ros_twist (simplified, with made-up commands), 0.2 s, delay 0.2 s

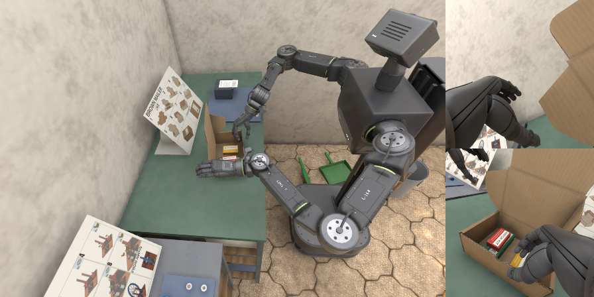R 533 -27 109, -8 39 -92, 98 21 0, 26, tips 12 20 105, 17 58 106, 3 59 106, -10 59 102, -24 60 91. L 653 216 181, 72 -8 -69, -69 -19 -70, 70, tips 12 2 105, 18 -80 105, 3 -81 105, -10 -81 103, -23 -81 89. Base. Camera 486 679 844, 14 -65 -75, -99 -9 -10

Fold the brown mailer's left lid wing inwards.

right_twist: {linear: {x: 0.003, y: -0.003, z: -0.118}, angular: {x: 0.00, y: 0.00, z: 0.00}}
right_gripper: {position: 0.023}
right_thumb: {thumb_x: 0.004, thumb_y: 0.017, thumb_z: 0.000}
right_index: {index_x: 0.000, index_y: -0.015, index_z: 0.000}
right_middle: {middle_x: 0.000, middle_y: -0.015, middle_z: 0.000}
right_ring: {ring_x: 0.000, ring_y: -0.010, ring_z: 0.000}
right_little: {little_x: 0.000, little_y: -0.014, little_z: 0.000}
left_twist: {linear: {x: 0.001, y: -0.001, z: 0.002}, angular: {x: 0.00, y: 0.00, z: 0.00}}
left_gripper: {position: 0.070}
left_thumb: {thumb_x: 0.000, thumb_y: 0.000, thumb_z: 0.000}
left_index: {index_x: 0.000, index_y: 0.000, index_z: 0.000}
left_middle: {middle_x: 0.000, middle_y: 0.000, middle_z: 0.000}
left_ring: {ring_x: 0.000, ring_y: 0.000, ring_z: 0.000}
left_little: {little_x: 0.000, little_y: 0.000, little_z: 0.000}
cmd_vel: {linear: {x: 0.000, y: 0.000}, angular: {z: 0.00}}
